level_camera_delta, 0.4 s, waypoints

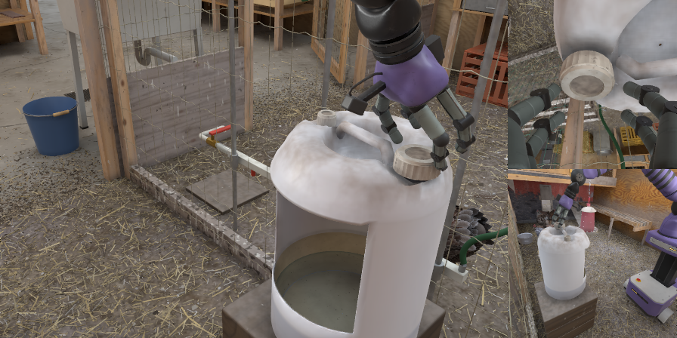R 237 282 591, 44 88 19, -42 1 91, 69, tips 18 -43 147, 18 42 147, -18 42 147, -18 -42 146. Camera 1057, 0 49 87, 100 0 0

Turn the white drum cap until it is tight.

R492502508501414500499t500500500i500500500m500499500r500500500
